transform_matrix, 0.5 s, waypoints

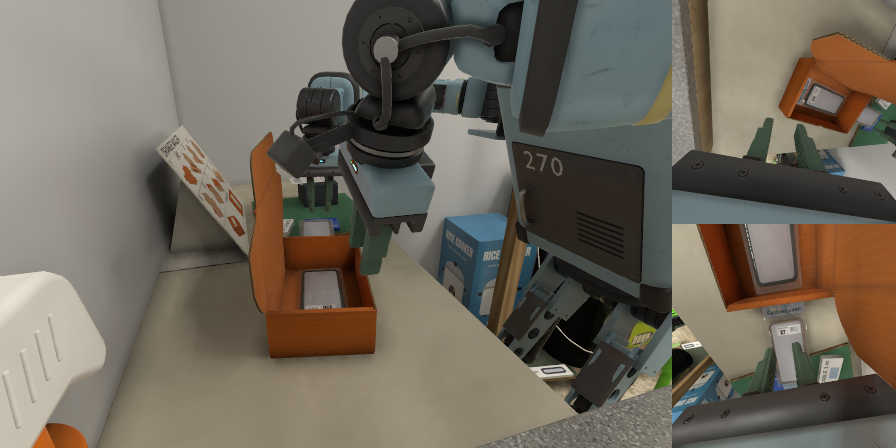R 525 -221 127, 1 -6 -100, 99 -15 2, 24. L 576 170 211, -1 -34 -94, -5 -94 34, 31. Base. Camera 704 481 377, -27 -89 -38, -96 30 -1
right matrix: 0.150 0.989 0.008 0.525 0.987 -0.149 -0.056 -0.221 -0.054 0.016 -0.998 0.127; gripper: 0.024
left matrix: 0.999 -0.047 -0.015 0.576 -0.049 -0.941 -0.336 0.170 0.002 0.336 -0.942 0.211; gripper: 0.031
base: 0.000 0.000 0.000

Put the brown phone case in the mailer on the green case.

right matrix: 0.244 0.969 -0.040 0.512 0.957 -0.247 -0.155 -0.288 -0.160 -0.001 -0.987 0.103; gripper: 0.100
left matrix: 0.999 -0.047 -0.015 0.576 -0.049 -0.941 -0.335 0.169 0.002 0.335 -0.942 0.211
